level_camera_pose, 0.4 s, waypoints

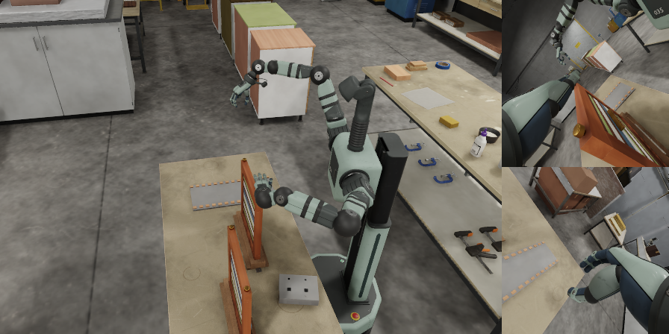R -36 945 1754, 0 100 0, -94 0 -35, 41, tips 12 12 104, 20 66 105, 5 66 105, -8 34 55. L 68 1049 1188, 0 92 39, 10 38 -92, 24, tips 46 -88 62, 23 -121 81, 4 -129 86, -15 -121 82. Base. Camera 1422, 1 61 79, 100 -2 0
R491736688500600500406500465041t500500500i500500500m500500500r500500500 L517762547500592539510538408024t500500500i500500500m500500500r500500500 B500500500

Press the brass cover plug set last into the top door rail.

R491736689500600500406500465041r500500499 L518766549506588547490547412025t501500500m500500501
